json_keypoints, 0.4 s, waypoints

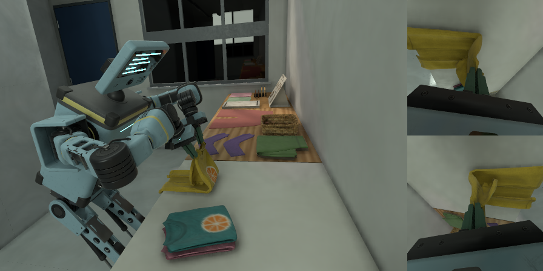R 460 -53 168, 35 35 -87, -92 -3 -38, 3. L 456 90 173, 34 -35 -87, 93 -4 38, 3. Base. Camera 724 -956 556, -22 92 -31, 97 21 -7
{"right": {"points": [418.1, -95.0, 272.2, 470.4, -52.7, 172.2, 449.0, -53.5, 163.3]}, "left": {"points": [415.0, 132.4, 277.3, 466.6, 89.4, 177.2, 445.1, 90.3, 168.4]}, "base": [0.0, 0.0, 0.000]}

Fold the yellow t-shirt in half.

{"right": {"points": [421.2, -95.3, 272.1, 472.7, -53.0, 171.8, 453.1, -53.7, 163.6]}, "left": {"points": [418.9, 132.6, 277.3, 469.7, 89.5, 176.8, 449.0, 90.4, 168.5]}, "base": [-2.2, 0.0, 0.000]}
